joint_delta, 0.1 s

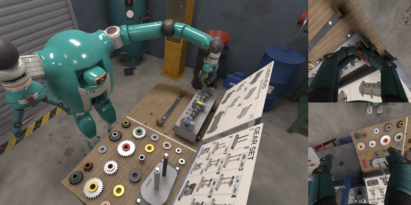R joints 126 85 -84 96 -62 107 131, 418 -319 1205, 0 0 -100, 0 100 0, 126, tips 0 -75 146, 12 74 147, -12 74 147. L joints 96 72 -90 53 -72 85 61, 558 492 981, 0 -1 -100, 48 87 -1, 16, tips 0 17 145, 12 -16 147, -12 -16 147. Torso joints 471. Base. Camera 901 -341 1629, -49 53 -70, 73 69 1

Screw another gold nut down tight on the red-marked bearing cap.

L505508489513506491788501t500500500i500500500m500500500 B500500500
